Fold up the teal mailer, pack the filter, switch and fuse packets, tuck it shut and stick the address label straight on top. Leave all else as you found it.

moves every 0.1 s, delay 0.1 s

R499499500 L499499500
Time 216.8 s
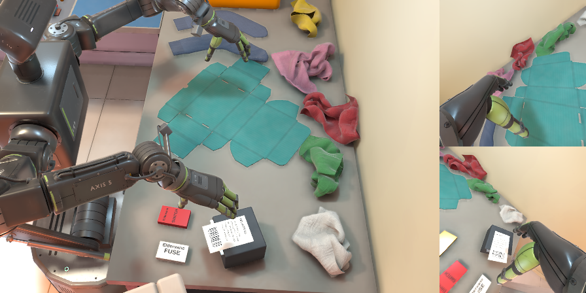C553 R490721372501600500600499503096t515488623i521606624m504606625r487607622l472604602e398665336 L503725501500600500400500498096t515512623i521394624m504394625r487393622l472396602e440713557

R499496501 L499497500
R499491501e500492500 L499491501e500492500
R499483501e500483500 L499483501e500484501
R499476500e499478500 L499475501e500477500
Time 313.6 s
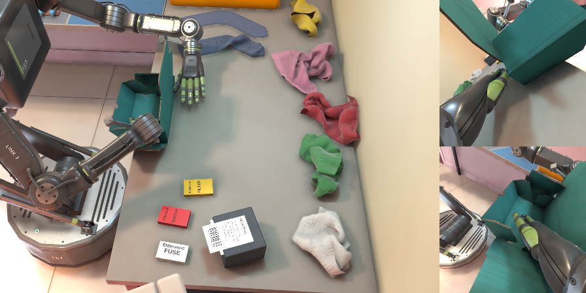C553 R435772453474596495507507599028t555604574i527643596m502650605r480644598l460623585e388740391 L470776512499594467499533594029t555396574i527356597m504347602r482355598l460379588e403741572

Rm494493506r501500500 L504499530502499499500
R497512494m495493506r501501499 L507498545502498500500t505502500
Rm495494506r501500500 L508498549502498500500t503501500
Rm496494506r501500499 L504498549502496500500t499499500
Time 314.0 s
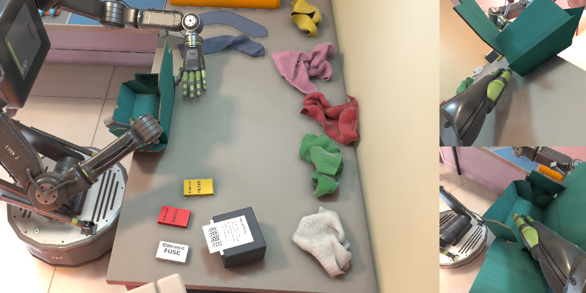C553 R435772453475597495507507599028t555604574i527643596m502651605r481644599l460623585e388740391 L472776523500595469497531595031t559397575i527356597m504347602r482355598l460379588e402739576

Rm496495505 L498499548501494500500t496498500
Rr501500499 L490498545501493500500
Rm497495504 L483496541500492500500t499500500
Rm497496504 L472492530500491500500
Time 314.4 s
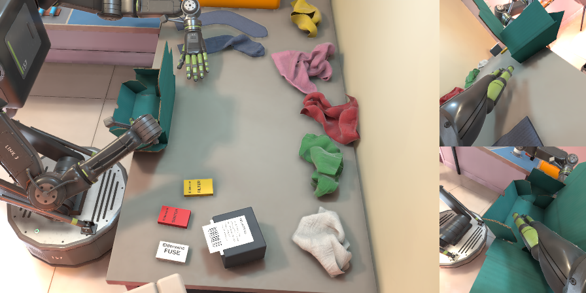C553 R435772453475597494507508599028t555604574i527643596m502651604r482644598l460623585e388740391 L471776544503596471490530595030t557396574i527356597m504347602r482355598l460379588e397737585

Rm497496504 L460488514501492500500t499500500e450500537
Rm497496504 L451484501501493500500
Rm498497503 L449483496500493500500
L451482492499493500500
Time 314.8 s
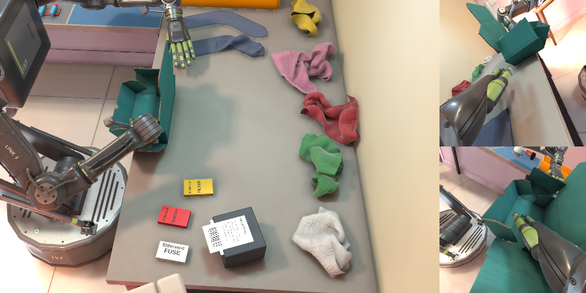C553 R435772453475597494508508599028t555604574i527643596m503652604r483645597l460623585e388740391 L456771552507596472478529593030t556397574i527356597m504347602r482355598l460379588e377736600

L454480486500493501500l500501500
Rm498498503 L461477475500493501500
L471475464500494501500l500498497
Rm499498502 L477475458500495501500
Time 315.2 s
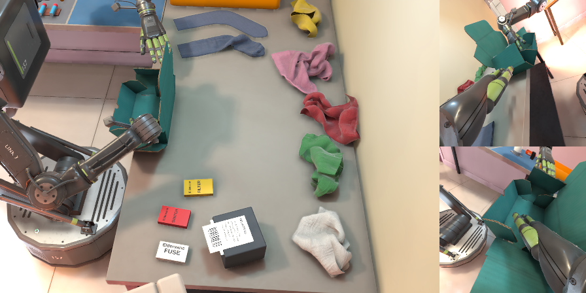C553 R435772453475597494508509599029t555604574i527643596m503652603r483645597l460623585e388739391 L436763547510596473467529590030t555396574i527356597m504347602r482355598l461381590e358729611

Rm499496504r500499502 L480474457501495501500
Rm500497503r499499502 L486479467500495500500l499497496
Rm500498503r499500501 L493490483
Rm500498502 L499498495
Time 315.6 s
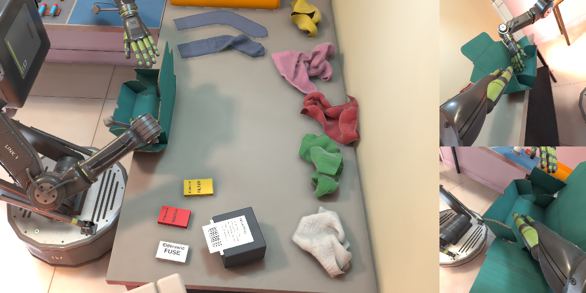C553 R435772453475597493508509599029t555604574i527643596m503653603r483645597l460623585e388739391 L427752531511596475460528588030t555396574i527356597m504347602r482355598l461380589e359726613

Rm500498502r499501499
Rm500493507r499500500
Rm500498502
Rm499498501
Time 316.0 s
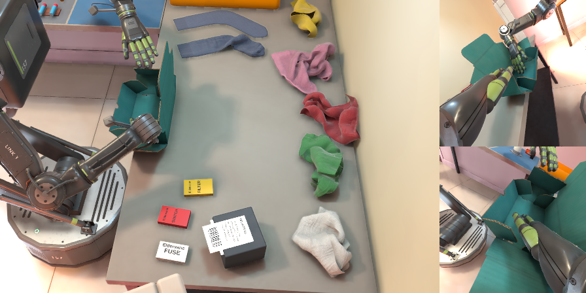C553 R435772453475597494508509599029t555604574i527643596m504653603r482646597l460623585e388740391 L427752530512596474460528587030t555396574i527356597m504347602r482355598l460380589e358726612

Rm499499500r500501499 L502500497
Rm499499500r500499500
Rm499498499r500501499
Rr500499500
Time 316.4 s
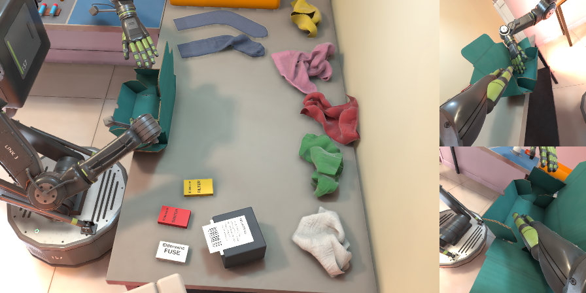C553 R435772453475597494508508599029t555604574i527643596m504653603r482646597l460623585e388740391 L427752530512596474460528587030t555396574i527356597m504347602r482355598l460380589e359726612

Rm500496501r500499501
Rm500501498
Rm500499501r500498503
Rm500499502
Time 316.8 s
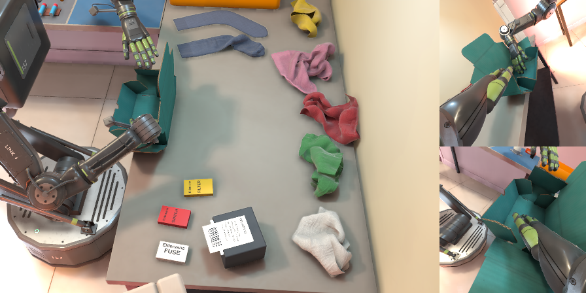C553 R435773453475596493508509599029t555604574i527643596m504653599r482647595l460623585e388740391 L427752530511596474460528587030t555396574i527356597m504347602r482355598l460380588e359726612

Rm500498503r500497504
Rm500498503r500498502
Rm500498503
Rm500498504r500498502
Rr500496504
Rr500496505
Rr500496505 L500501506
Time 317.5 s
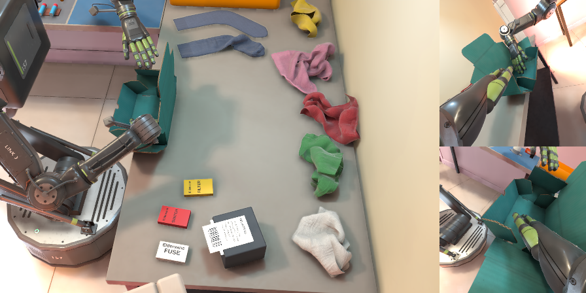C553 R435773453475596493509509599030t555604574i527643596m505654601r482646596l460623585e388740391 L427752530511596474460528587030t555396574i527356597m504347602r482355598l460379588e359726612

Rm499497504r500496505 L498503514
Rr500495505 L498503512501500500500
hold
Ll500498497
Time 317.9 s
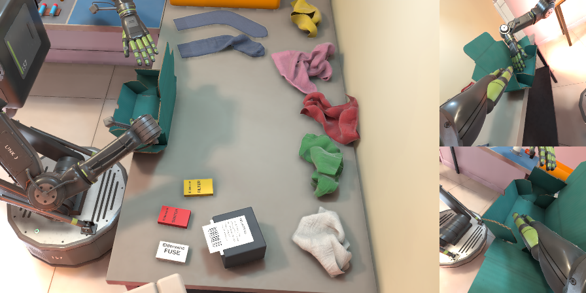C553 R435773453475596494509509599029t555604574i527643596m505654601r482646597l461623585e388740391 L426753534511596474460528587030t555396574i527356597m504347602r482355598l460379588e355724614

Rm499497503
Rr500495505 Ll500497497
Lt507504502i499503504m500501501
Rm499497503r500495506 Lt522527517i497513514m500510510r501504504
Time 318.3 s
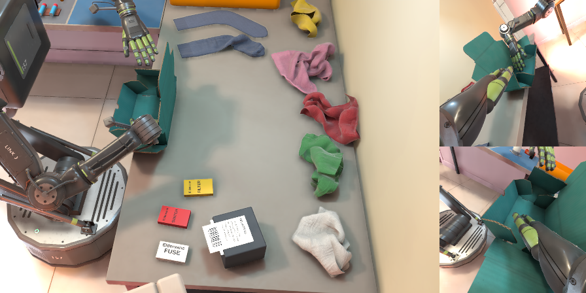C553 R435773453474596494509508599029t555604574i527643596m505654601r482645597l461623585e388740391 L426753534512596475460528587030t555396574i527356597m504347602r482355598l461379588e356724614

Lt518556535i496523520m500522517r502512511l502504504
Rr500494506 Lt488582545i495531521m500533518r504525518l507511511
Rm499497504r500495506 Lt442590533i497521513m500534513r504527517l509512512
Rm499496504r500495506 Lt448560515i498515507m500524506r503521511l508511509
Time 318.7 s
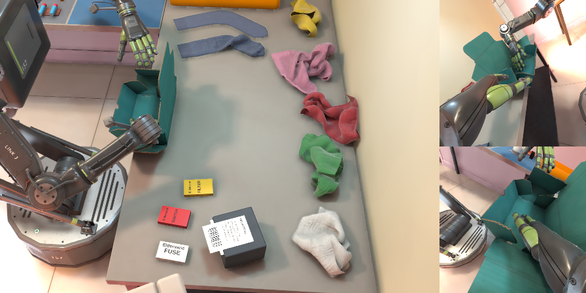C553 R435773453474596494509508599029t555604574i527643596m505654601r482645597l461623585e388740391 L426753534512596475460528587060t574449609i523379617m504370619r484369610l464384593e356724614

Lt463532500r502514506l504506504
Lt487512497l502503502
Rm499496505r500495505 Lt493505498r500504501l501502502
Rm499495505r500494506 Ll502503502
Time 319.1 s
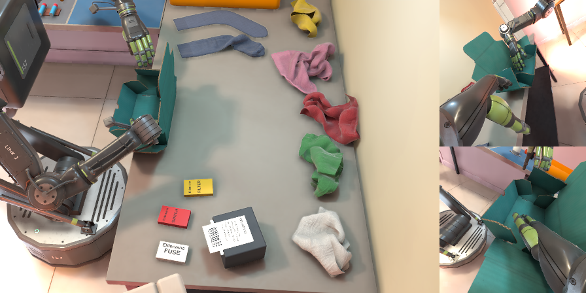C553 R435773453474596494509508599029t555604574i527643596m505653601r482645597l461623585e388740391 L426753534512596475460528587096t518510624i521394624m504393625r488392621l471395601e356724614

Rm499496505r500495505 Ll501501501
hold
hold
Rr500495506
hold
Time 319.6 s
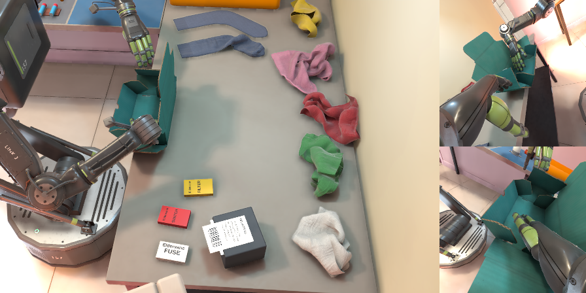C553 R435773453474596494509508599029t555604574i527643596m505653602r482645597l461623585e388740391 L426753534512596475460528587096t515512623i521394624m504393625r487393622l472396602e356724614

Rm498496504
Rr500495505
Rr500494505
Rr500495505
hold
Rr500494506
Rr500494506
hold
Rr500494507
hold
hold
Rr500494506
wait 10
Rm499497504
hold
hold
hold
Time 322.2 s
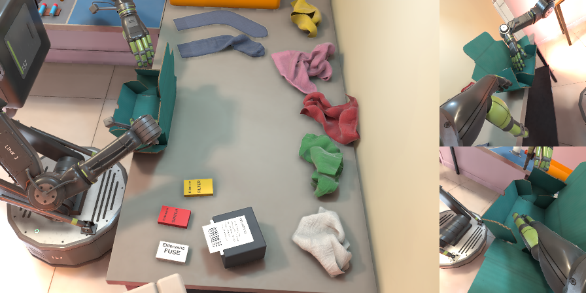C553 R435773453474596494509508599029t555604574i527643596m504654602r482645597l461623585e388740391 L426753534512596475460528587096t515512623i521394624m504393625r487393622l472396602e356724614

Rr500494507
Rm499497503
hold
Rr500494506
Rm499497504r500495506
Lt500498501i500502501m500503501r500501500l500501500
Rr500495505 L501501494496499502500t500492502i500509502m500506501r500505500l500503502
Rm499496505r500494506 L501503485490497506500i500508501r500505500
